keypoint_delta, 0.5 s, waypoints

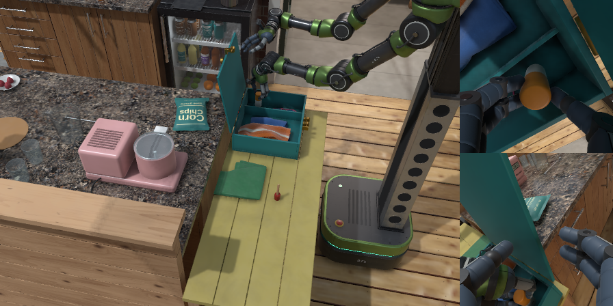R 81 1181 1837, -75 37 -55, -45 31 84, 52, tips 0 -35 145, 12 34 146, -12 34 146. L 132 1363 1727, 0 100 0, -59 0 81, 24, tips 0 21 145, 12 -21 146, -12 -19 146. Base. Camera 1472, 0 72 70, 100 1 0

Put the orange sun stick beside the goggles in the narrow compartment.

R488471498506445485489429467t500501500i500500500m500501500 L500518500507500488491500512t500490497i500511496m500507498 B500500500
